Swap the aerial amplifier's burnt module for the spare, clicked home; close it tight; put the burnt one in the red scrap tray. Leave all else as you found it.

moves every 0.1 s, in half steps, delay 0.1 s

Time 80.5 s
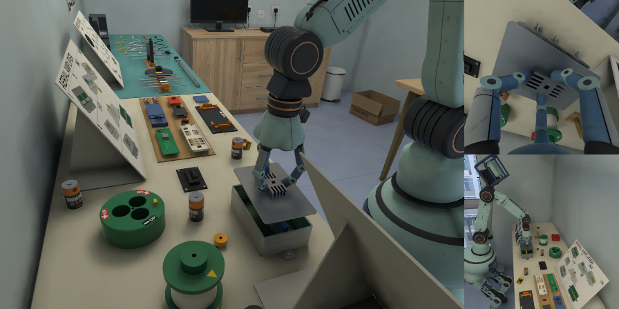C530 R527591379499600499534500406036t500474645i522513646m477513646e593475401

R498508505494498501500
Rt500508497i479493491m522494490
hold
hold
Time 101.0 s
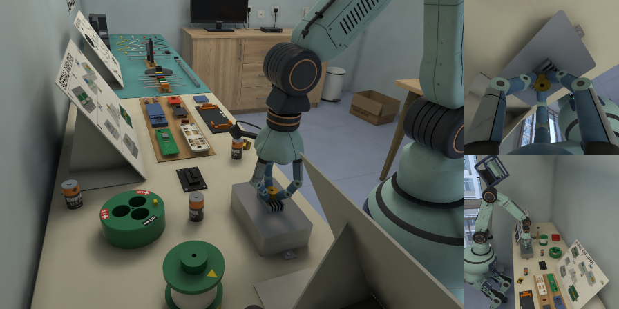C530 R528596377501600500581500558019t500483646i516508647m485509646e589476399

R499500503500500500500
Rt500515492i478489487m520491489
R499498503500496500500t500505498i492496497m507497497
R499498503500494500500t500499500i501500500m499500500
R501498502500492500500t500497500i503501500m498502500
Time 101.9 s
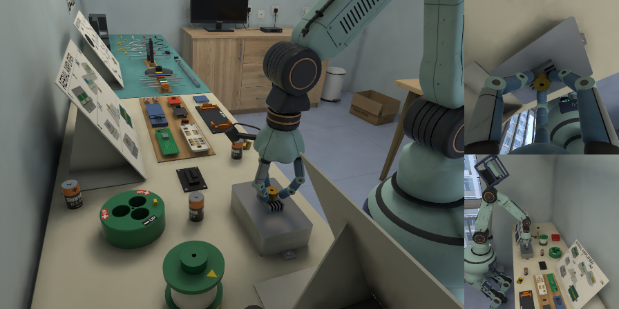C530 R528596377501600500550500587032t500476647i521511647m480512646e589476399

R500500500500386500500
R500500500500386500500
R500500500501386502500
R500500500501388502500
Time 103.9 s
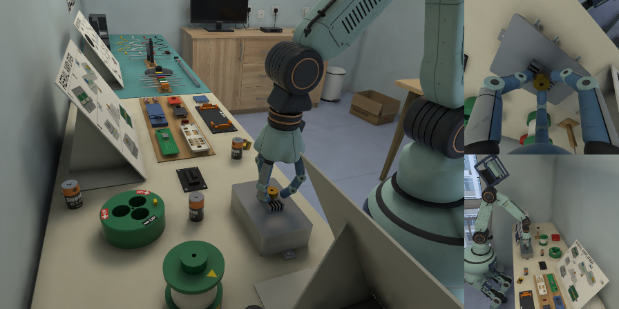C530 R528596377500600499563500423034t500475647i522513647m479512646e590476399

R500500500501386502500
R501500502503388501500
R500500500502394499500
R500500500500434500500
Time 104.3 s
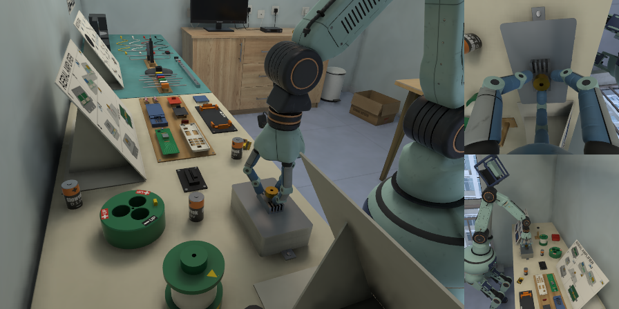C530 R528596377500600500600500497034t500475647i522513647m479512646e589476399

hold
R500500500500496500500
hold
hold
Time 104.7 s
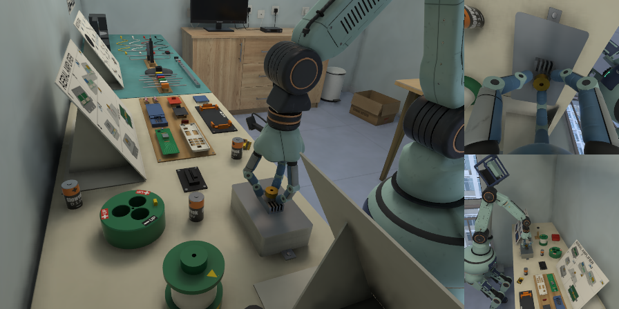C530 R528596377500600500600500507034t500475647i522513647m479512646e589476399

R500500500500504500500t500505500i495497500m504497500
R500500500500506500500
R500500500500506500500t500505500i495497500
R500500500500512500500t500505500i494497499m504498500
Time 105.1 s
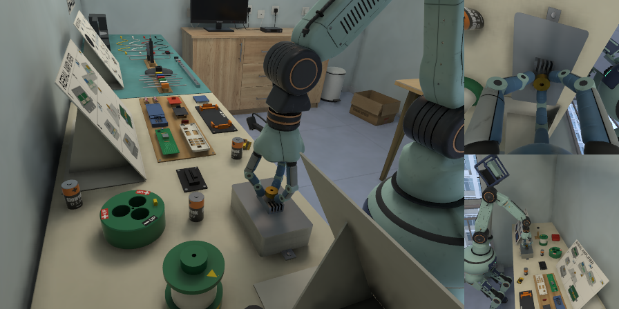C530 R528596377500600500600500504025t500480647i518510647m482510647e589476399

R500500500500532500500t500505500i499499499m504498500
R500500500500556500500t500501499i497498498m501499499
R500500500500582500500t500509495i487493493m511493494
R501500502498602501500t500515492i479489488m518488489
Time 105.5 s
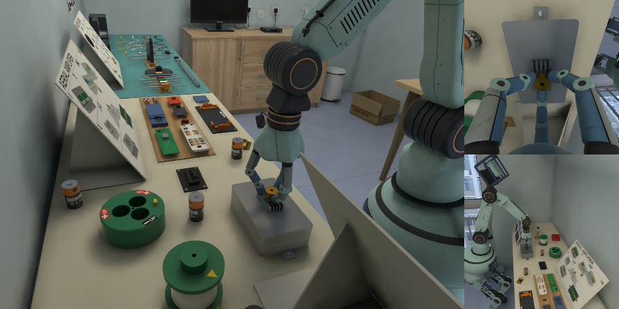C530 R528596377500600500593500463022t500481647i517509647m484510646e590476399

R500500500498608501500t500518491i477488486m521487487
R500500500499610498500t500519490i475487485m522486485
R500500500499610498500t500521489i474485483m524486484
R500498500500610500500
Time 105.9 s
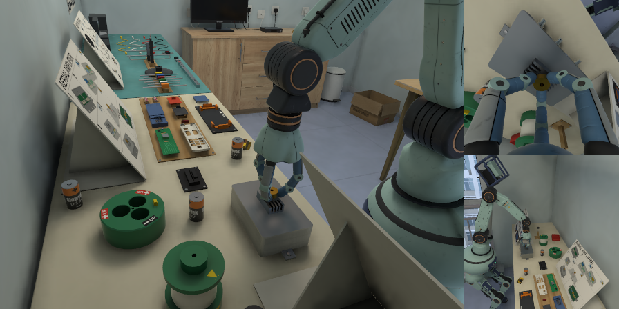C530 R528596377500600500536500407020t500483646i516509646m484509646e590476399

R502498499500610500500t500520489m524486484
R502498499500610500500
R500498500500610500500
R500498500498610501500
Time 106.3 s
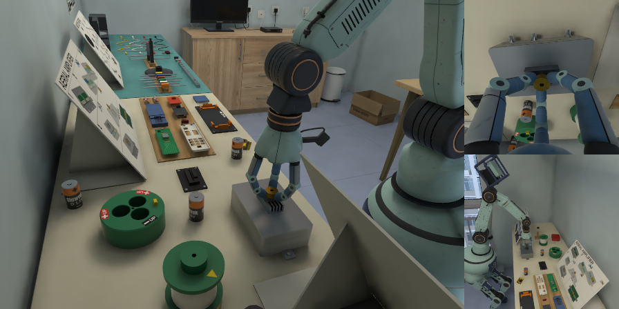C530 R528596377500600501454500411020t500483646i516509646m484508646e590476399

R502498499498608501500
R502500499497610499500
R499500498497610499500
R499498498500610500500
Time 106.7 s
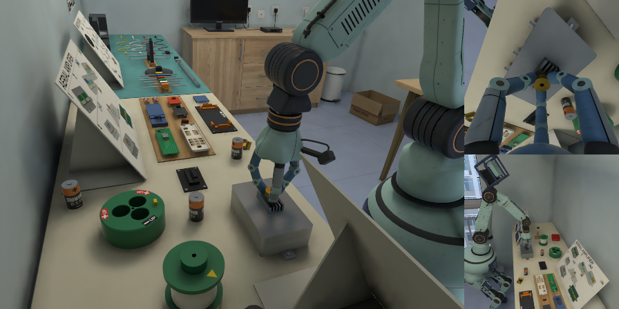C530 R528596377500600500403500474020t500483646i516509646m484508646e589476399

R499498498500610500500
R499500498500610500500
R499498498498610501500
R499498498498608501500
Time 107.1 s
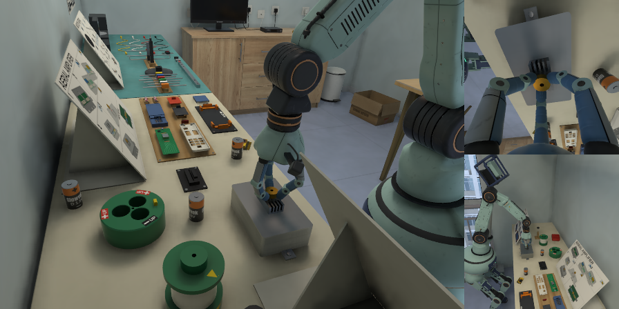C530 R528596377500600501416500554020t500483646i516509646m484508646e589476399

R499500498500610500500
R499500498500610500500
R498498501498608501500m525487483
R498498501498610501500
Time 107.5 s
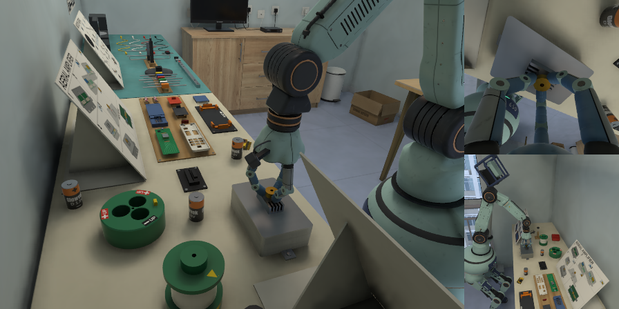C530 R528596377500600500483500599020t500483646i516509646m484508646e589476399

R498500501500610500500
R498500501500610500500
R498498501500608500500
R498498501498602501500
